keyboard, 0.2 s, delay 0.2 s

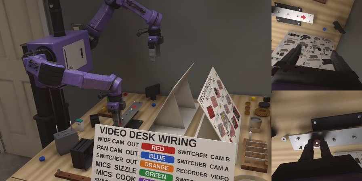R -142 666 1245, 0 100 0, 32 0 95, 24. L 80 415 1514, 0 100 0, 38 0 93, 94. Base. Camera 755, -3 37 93, 100 8 0

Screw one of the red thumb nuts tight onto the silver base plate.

R> e25 x24
